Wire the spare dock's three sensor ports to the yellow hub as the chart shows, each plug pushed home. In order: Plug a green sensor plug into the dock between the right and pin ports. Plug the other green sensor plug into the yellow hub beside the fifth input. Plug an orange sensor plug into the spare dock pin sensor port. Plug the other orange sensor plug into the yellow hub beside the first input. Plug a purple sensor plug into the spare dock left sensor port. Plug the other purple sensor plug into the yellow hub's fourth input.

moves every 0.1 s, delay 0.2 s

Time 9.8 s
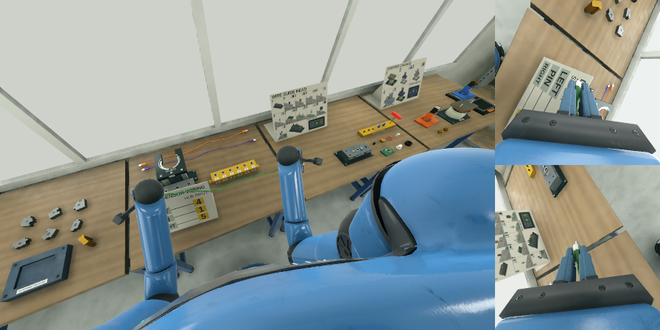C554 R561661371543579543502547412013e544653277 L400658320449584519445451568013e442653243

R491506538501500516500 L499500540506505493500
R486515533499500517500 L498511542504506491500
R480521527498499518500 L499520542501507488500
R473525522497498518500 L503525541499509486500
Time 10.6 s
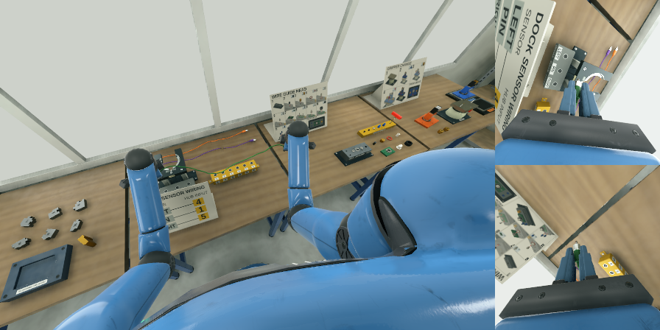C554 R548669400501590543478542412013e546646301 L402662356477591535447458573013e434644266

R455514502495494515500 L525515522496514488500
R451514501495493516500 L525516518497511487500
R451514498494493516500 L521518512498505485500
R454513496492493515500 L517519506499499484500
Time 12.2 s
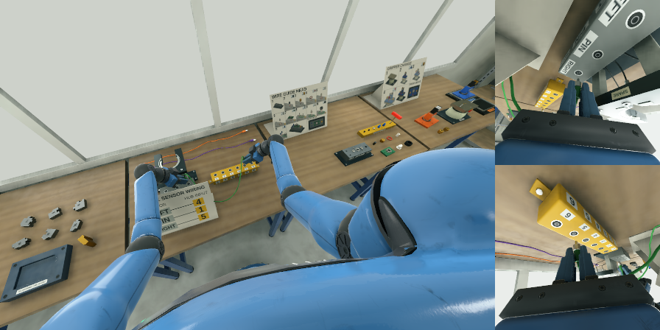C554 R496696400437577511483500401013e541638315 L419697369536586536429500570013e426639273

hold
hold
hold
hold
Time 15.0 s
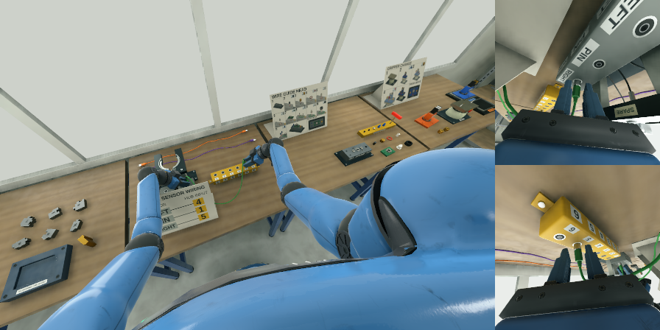C554 R497702400437577511483500401030e541637317 L419703369536586535429501571030e426638275

R514494498 L490493491499503501500
R520491498501498497500 L487486488498506502500
R521490499503496494500 L487478490497511504500
R518490499504495491500 L490472494496515505500
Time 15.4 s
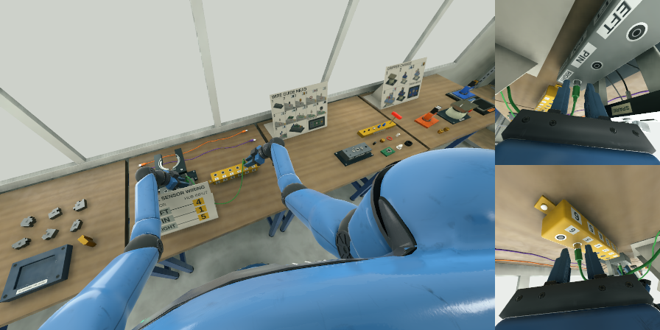C554 R500701400438577511483500401030e542638316 L417701367537587534431501572030e425638274

R513492501504495489500 L493470498495516506500
R509492504504494488500 L493469500494516508500
R508490507505493487500 L492468501494515509500
R507489508506493485500 L490472500493511510500
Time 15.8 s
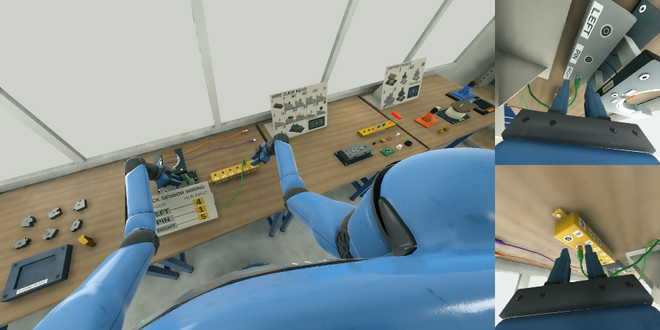C554 R508697400447584511491507401030e543639314 L412690364536591522446501584030e422635278

R506488509506493484500 L486478498493505512500
R505486510506493484500 L482485496494499514500
R503484511506493484500 L479493495496495515500
R502484512507493484500 L476498494497493516500
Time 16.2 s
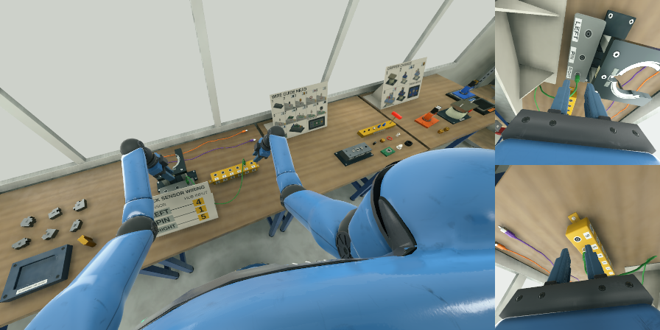C554 R511693403465593514504516401030e540638315 L408678364523597508460502592030e422629285

R501485513506493484500 L473500493497493516500
R500484513505493484500 L473499494496494516500
R499483512505493484500 L474497495495496515500
R498483512506493484500 L474495495494498514500
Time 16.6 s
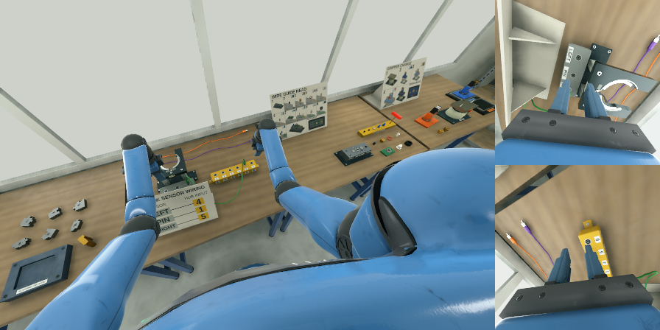C554 R512686409487597520520523405030e535635319 L397676362499600504452497588030e424629285

R496483512505493484500 L473493494492499514500
R496482512505493483500 L472491492491499513500
R496481511505493483500 L471491490491499513500
R496480511505494484500 L469490489490499513500
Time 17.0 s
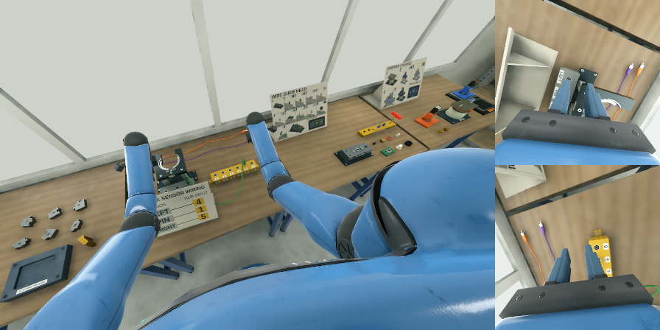C554 R511678414508596528535523409030e529631322 L385674359477597494450494586030e424626288

R496479511505494483500 L469490488489498513500
R497479511505494483500 L470487489490497514500
R499480510504494483500 L472485489490498514500
R499481510504495483500 L474482491490498514500
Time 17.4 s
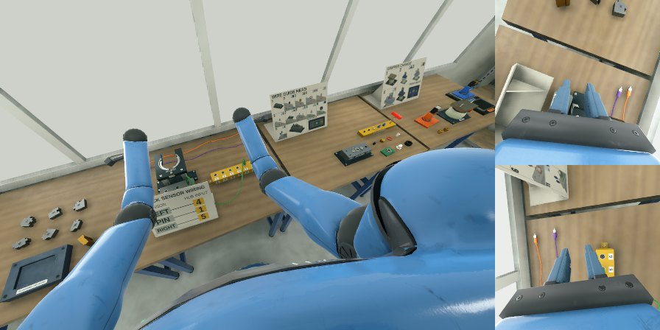C554 R509670419529589536550518415030e522626324 L372670355460589479449497586030e422621292

R499481510504495483500 L477479494490499514500
R500482509504495483500 L480478496490500513500
R500483508504495483500 L482478498491500512500
R499487506503496487500 L487482500494501510500
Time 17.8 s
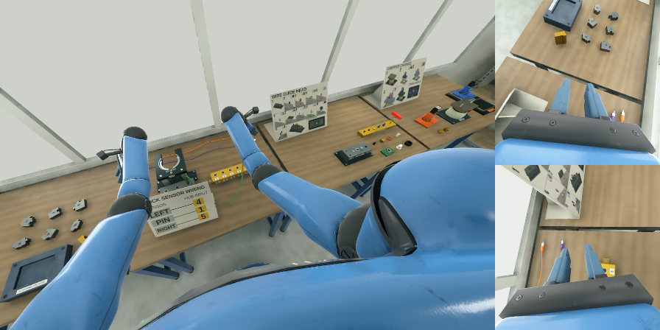C554 R509660425549574545561507421030e514621326 L359661351441572463447499585030e420613298

R499494503501498494500 L495491500497501505500
hold
hold
hold
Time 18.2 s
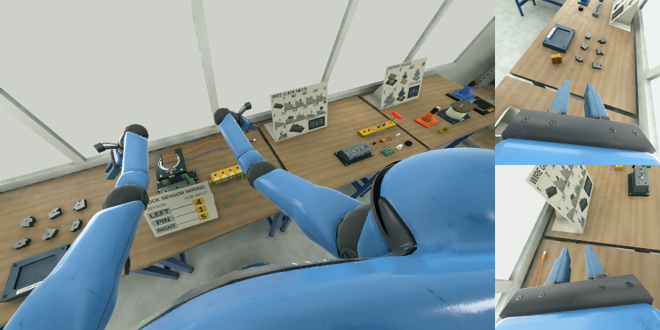C554 R509656427558564550566500425030e512619327 L354656351433562459447500585030e419610300

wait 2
B502500500
B505499500
B508499500
B511499499
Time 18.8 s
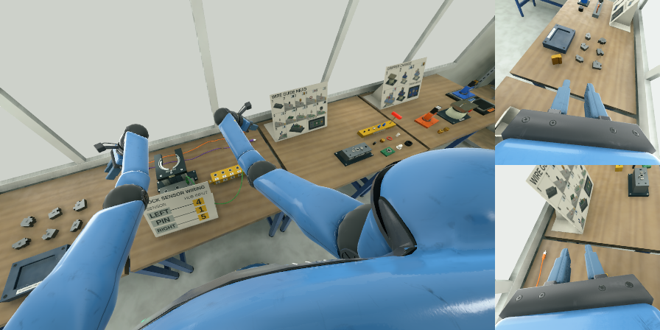C554 R509656427558565550566500425030e512619327 L354656351433562459447500585030e419610300

B514500499
B516499500
B519499500
B521499499
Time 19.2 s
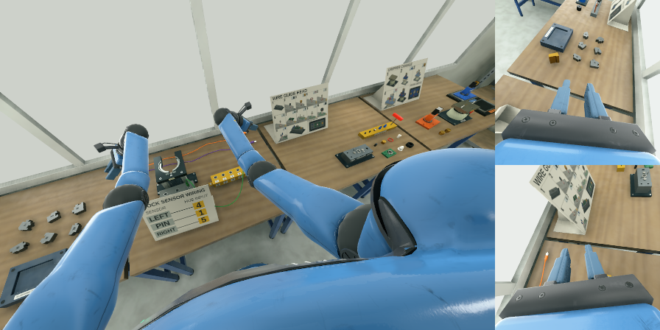C554 R508656427557565550566500425030e512619327 L354655351433562459447500585030e419610300

B523499499
B525498499
B527498499
B528498499
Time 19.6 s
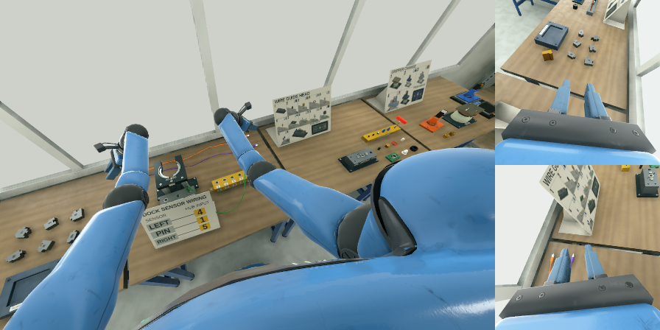C554 R509656427558565550566500425030e512619328 L354656351433562459447500585030e419610302

B528498499
B528498499
B529499499
B529499499
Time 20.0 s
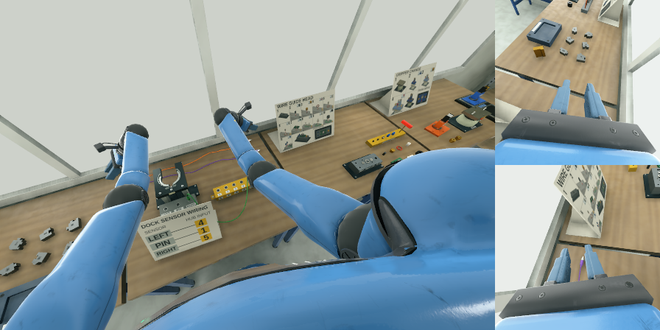C554 R509656427558565550566500425030e512619326 L354656351433562459447500585030e419610300

B528498499
B526498499
B525498499
B523499499
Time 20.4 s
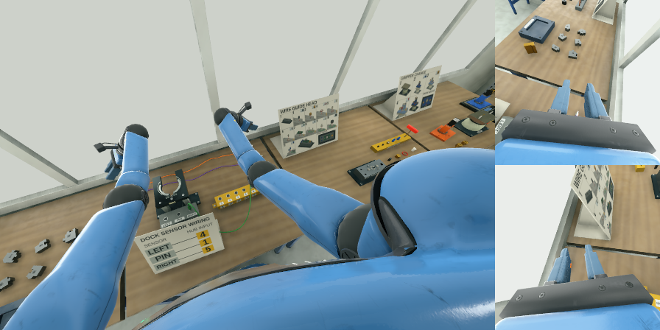C554 R509656427558565550566500425030e512619327 L354656351433562459447500585030e419610300

B522499500
B519499500
B517499499
B514499499
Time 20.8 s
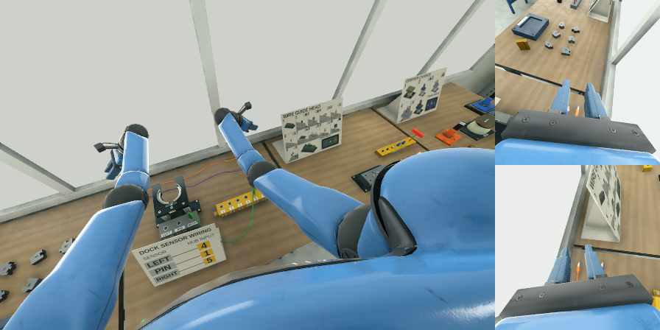C554 R509656427558565550566500425030e512619326 L354656351433562459447500585030e419610299

B511499500
B508499500
R501498498 B505500500
hold
